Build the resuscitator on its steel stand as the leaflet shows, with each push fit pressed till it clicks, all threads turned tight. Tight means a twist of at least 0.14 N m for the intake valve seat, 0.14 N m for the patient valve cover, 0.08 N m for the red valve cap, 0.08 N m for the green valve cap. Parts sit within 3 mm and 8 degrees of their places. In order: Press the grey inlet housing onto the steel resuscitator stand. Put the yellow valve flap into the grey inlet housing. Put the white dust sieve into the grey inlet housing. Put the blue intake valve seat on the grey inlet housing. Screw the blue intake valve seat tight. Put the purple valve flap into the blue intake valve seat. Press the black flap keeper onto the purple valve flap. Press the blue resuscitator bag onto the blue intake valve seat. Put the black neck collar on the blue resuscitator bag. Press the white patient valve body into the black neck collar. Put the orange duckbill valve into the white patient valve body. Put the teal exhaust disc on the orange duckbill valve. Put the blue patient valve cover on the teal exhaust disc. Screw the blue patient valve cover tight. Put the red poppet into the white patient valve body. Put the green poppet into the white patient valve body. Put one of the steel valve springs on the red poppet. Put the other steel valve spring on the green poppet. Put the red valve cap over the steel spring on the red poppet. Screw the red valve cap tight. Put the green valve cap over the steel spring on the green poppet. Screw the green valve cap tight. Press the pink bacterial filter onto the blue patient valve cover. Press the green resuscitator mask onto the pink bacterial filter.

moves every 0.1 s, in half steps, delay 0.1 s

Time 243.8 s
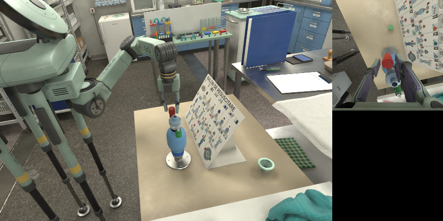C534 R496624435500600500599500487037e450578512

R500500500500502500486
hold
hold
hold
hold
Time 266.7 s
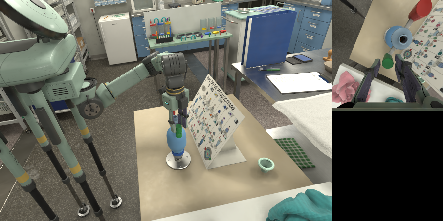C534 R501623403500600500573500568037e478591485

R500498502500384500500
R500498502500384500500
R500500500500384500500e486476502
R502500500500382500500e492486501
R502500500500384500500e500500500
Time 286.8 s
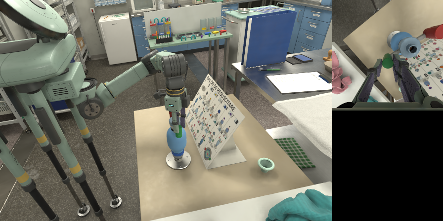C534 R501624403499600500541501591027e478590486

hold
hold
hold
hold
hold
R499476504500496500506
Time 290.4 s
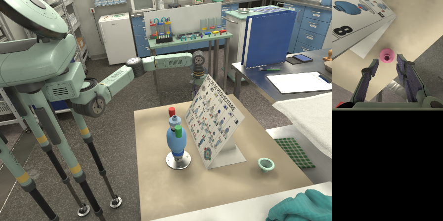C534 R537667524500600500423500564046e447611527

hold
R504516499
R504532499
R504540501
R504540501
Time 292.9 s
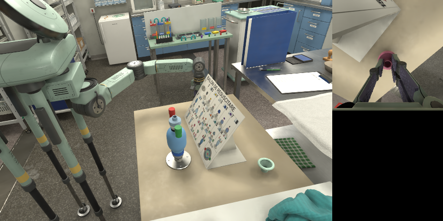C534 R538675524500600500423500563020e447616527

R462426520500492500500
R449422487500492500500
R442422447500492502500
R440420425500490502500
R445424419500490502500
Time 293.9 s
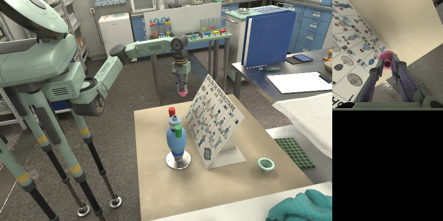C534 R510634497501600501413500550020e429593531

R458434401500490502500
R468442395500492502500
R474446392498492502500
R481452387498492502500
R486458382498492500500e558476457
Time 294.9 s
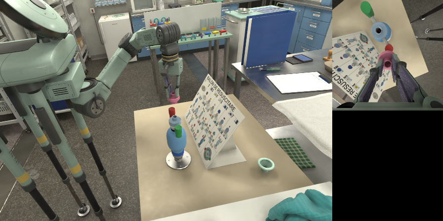C534 R499607436500600501406500534020e449574510

R498498406498492500500e555502443
R498516443498492500500e544522467
R501528474498494500500e528528491
R501522492
hold
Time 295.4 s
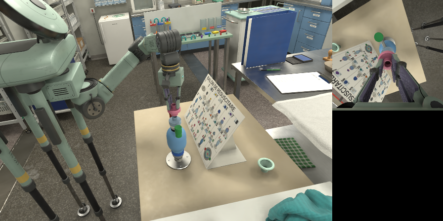C534 R498610419500600500404500528020e463577497

hold
hold
R502504502
R502506502
R502508502
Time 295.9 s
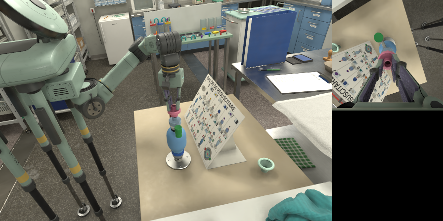C534 R498611419500600500404500528020e464577498

R502510500
R500512500
R500514500
R500514500
R500514500
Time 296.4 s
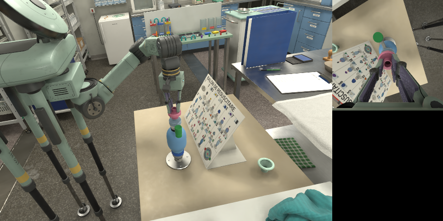C534 R498614419500600500404500528020e464579498

R500514500
R500512500
hold
hold
R500510500
R500514500
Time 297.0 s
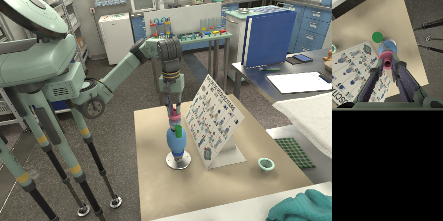C534 R498616419500600500404500528020e464580499

R502518500
R502524500
R502528500
R502530500
hold
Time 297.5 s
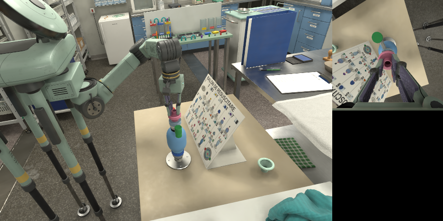C534 R498617419500600500404500528020e464580499

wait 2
R502522500
R502512500
R502504502
R502496502
R500494500
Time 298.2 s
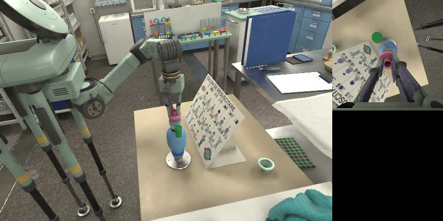C534 R498616419500600500404500528020e464580499

hold
R500494500
hold
R500494500500500500516
hold
hold
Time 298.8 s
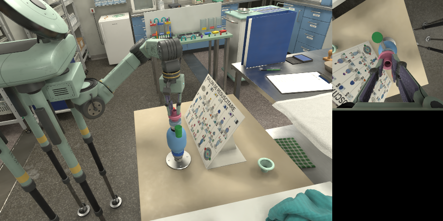C534 R498616419500600500404500528022e464580499

hold
hold
hold
R500480500500498500540
R507460497500492500540
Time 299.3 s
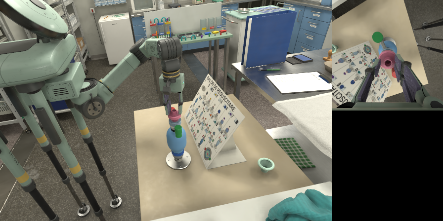C534 R498615419500600500404500528036e464580499

R532462479500482500540
R560480462500472500540
R580504449500468500540
R587526444500468498533
R587542444500466498500
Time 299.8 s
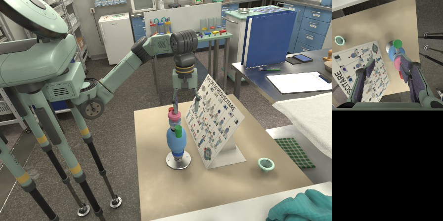C534 R515611409499600500400499503073e471575483

R584550448500466498500
R584558448500466498500
R580562449500468498500
R578566449500468498500
R575568452499466496500
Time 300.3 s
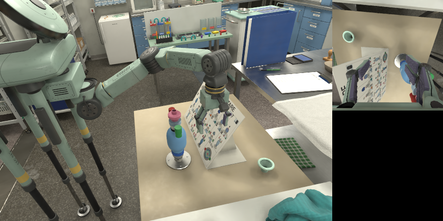C534 R535624396499600500403499475088e480581467

R560558462499466496500
R544544471500470498500
R525524484500482498500
hold
hold
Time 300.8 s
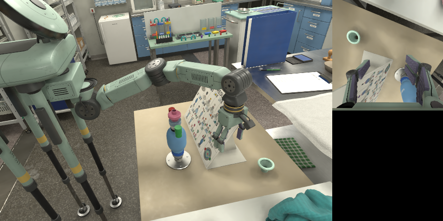C534 R547635388499600500412500452088e485589452

hold
B501500500
B508500500
B521500500
B536500501
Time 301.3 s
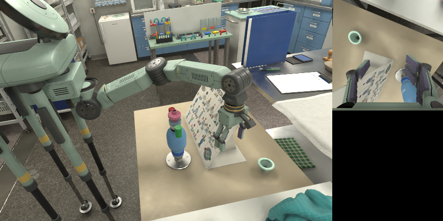C534 R549635388500600500412500452088e486589452

B548500501
B555500501
B558500501
B557500502
B551500501
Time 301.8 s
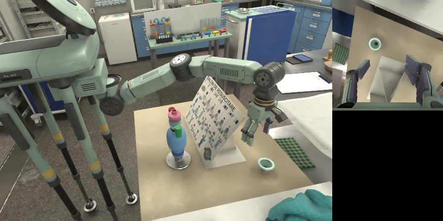C534 R577635394500600500412500452088e512589457

B540500501
B528500501
B514500500
hold
hold
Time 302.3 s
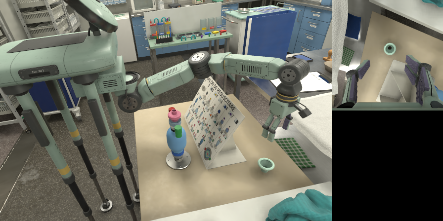C534 R594636397500600500412500452088e531589461

hold
hold
hold
hold
R500502500
R501512496
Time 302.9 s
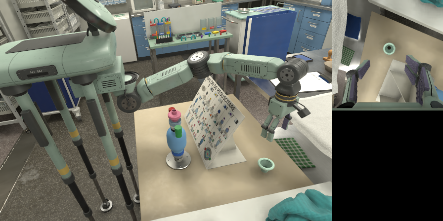C534 R593635397500600500412500452088e531589460

R500534490500502500500e500500498
R501562486e499496496
R501584486500502498500e499496496
R497598491e499498496
R496600501e498496498
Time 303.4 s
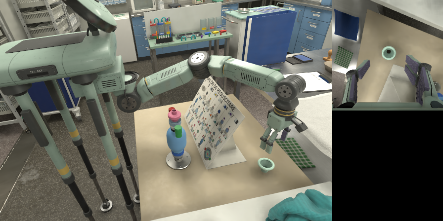C534 R593651394501600501412501453088e531589459

R497586508498498502500e498496498
R498566512498496502500e500498498
R498542510
R499514504
hold
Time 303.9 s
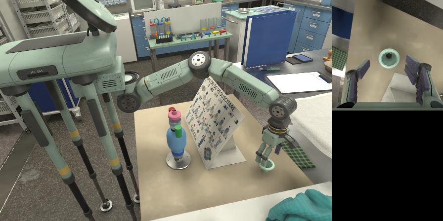C534 R592669396500600500413500451088e531589459

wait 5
R498500500
hold
hold
hold
R498516500
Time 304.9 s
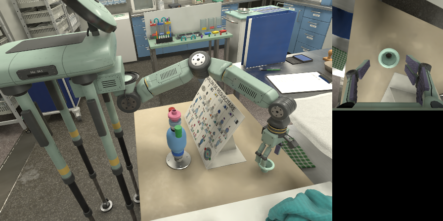C534 R592669396500600500413500452088e531589459

R494530501e508522510
R494540501e510530512
R496540499
R498532500
R500522500
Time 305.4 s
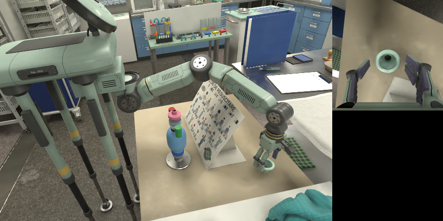C534 R591677396500600500413500452088e532594461

R500512500
hold
hold
hold
R500498500500500500464
hold
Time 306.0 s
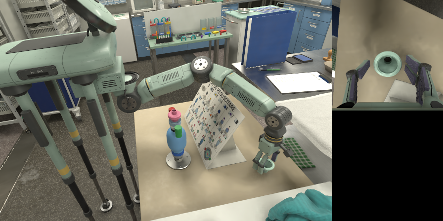C534 R591680396500600500413500452088e533595461

R500500500
hold
hold
hold
hold
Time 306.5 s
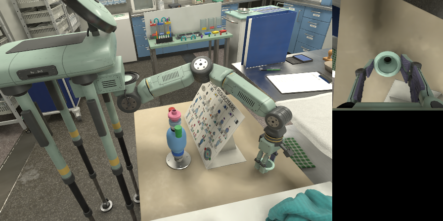C534 R591680396500600500413500452064e533595461

hold
hold
hold
hold
hold
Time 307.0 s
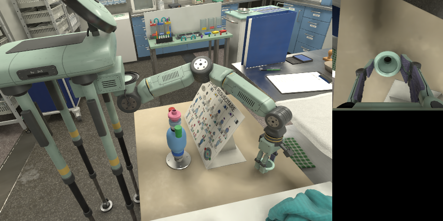C534 R591680396500600500413500452063e533595461

R492478497500506500500
R483454493500512500500
R458436482500514500500e491474519
R434432470500516500500e495490530
R417430463502518500500e497498528
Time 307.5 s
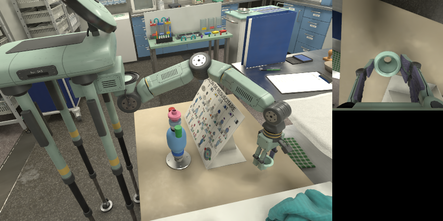C534 R586671394500600500409500458063e531591463

R410432459502518502500e501506518
R404434456500518502500e501502508
R400434455500518502500e498496500
R398432459502518502500e497492491
R399432465502518502500e500496490
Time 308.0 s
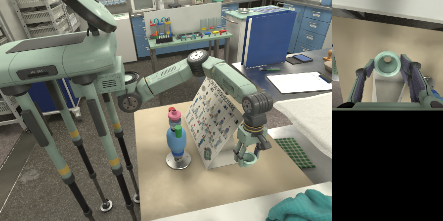C534 R562653383501600500403501474063e531590468

R402430480500518502500e494484497
R399426494500518502500
R401424517500518502500
R408424536502518502500e491488529
R417426556502518502500e492500541
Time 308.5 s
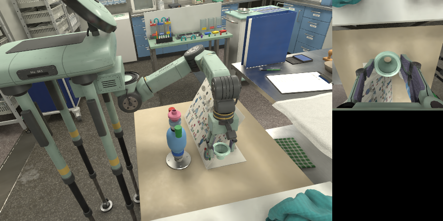C534 R535633379501600499400501491063e528583469

R426430570502518502500e484490554
R431432579502518502500e477482559
R430430585502518502500
R433432587502518502500e466480565
R434438586504518503500e462480562
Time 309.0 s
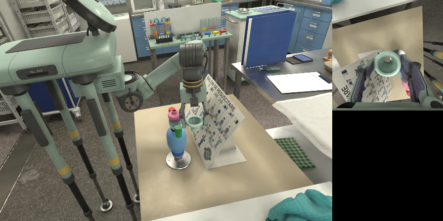C534 R514613399501600499400502508063e523580485

R437450580504518503500e468490553
R445464569502518502500e478502545
R463494546501516504500
R482520523501512504500
R493520507502506502500
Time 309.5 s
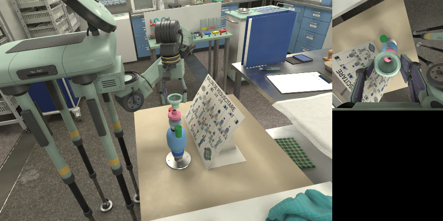C534 R499602418501600499403501524063e516579498

hold
R500500500
hold
hold
hold
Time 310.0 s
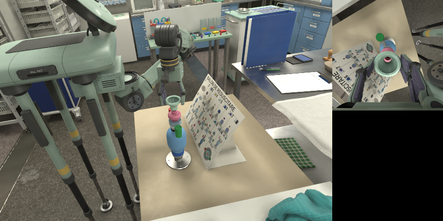C534 R498605419500600500404500527063e516581499

R500502500
R500506500
R500508500
R500510500
R500512500
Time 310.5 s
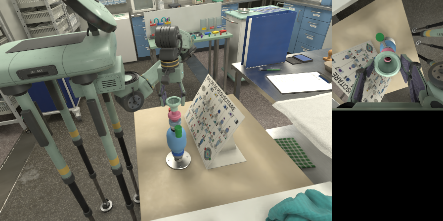C534 R498606419500600500404500527063e516582499

R500512500
R500512500
R500512500
R500512500
R500512500
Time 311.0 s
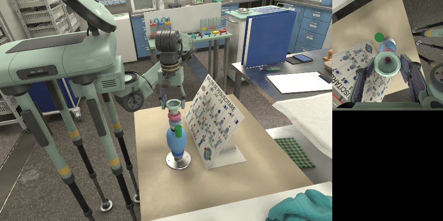C534 R498609419500600500404500527063e517583500

R500508500
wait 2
R500510500
R500514500
R500520500
R500524500
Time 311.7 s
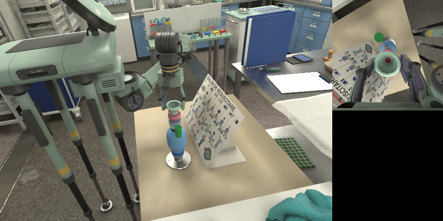C534 R498610419500600500404501527063e517584500

R502524500
hold
hold
hold
R500516500
R500508500
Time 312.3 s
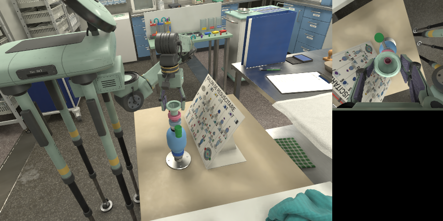C534 R498611419501600499404501526063e517584501

R500500500
R500494502
R500492502
hold
hold
R500492500502502500517
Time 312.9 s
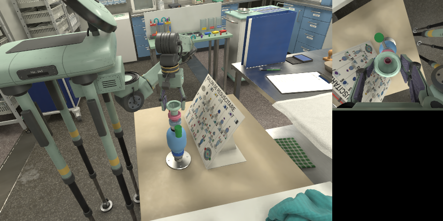C534 R498611419501600500404501527063e517584501

hold
hold
R500502500
hold
hold
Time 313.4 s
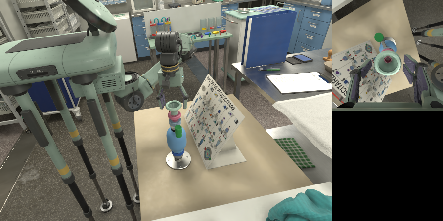C534 R498610419500600500404500527080e517583500

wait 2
R500480500500500500510
R501462504
R503458531
R505464560e464498550
R511476583e432494585
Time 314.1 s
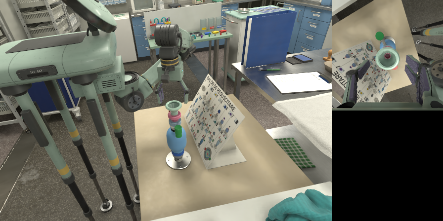C534 R498604421500600500404500527090e515582501

R511488596e406494603
R510498601e392500602
R511504597e391506588
R510506589e396506570
R508504579e405504554
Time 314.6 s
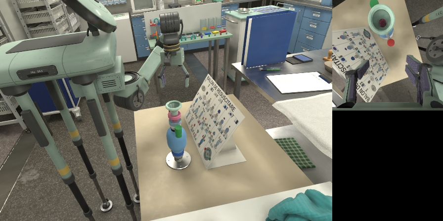C534 R502601449500600500404500527090e485582530

R505502560e423498535
R505502540e443494520
R505502519e468494508
R501502504
R500500500
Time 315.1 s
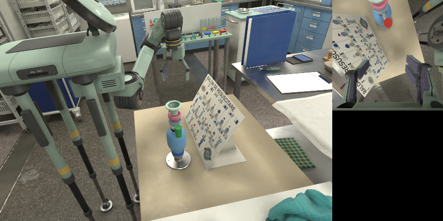C534 R503601461500600500404500528090e472582535

R500500500500498500500
hold
hold
hold
hold
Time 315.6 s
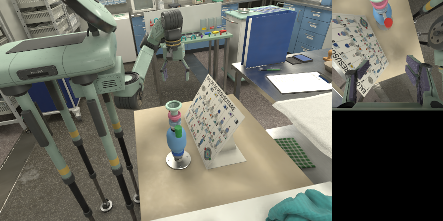C534 R503601461500600500404500527090e472582535

hold
hold
hold
hold
hold
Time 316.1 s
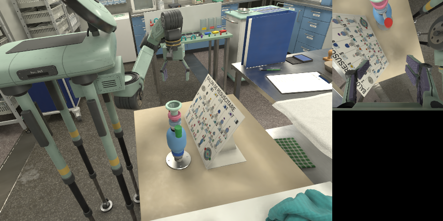C534 R503601461500600500404500527090e472582535

done
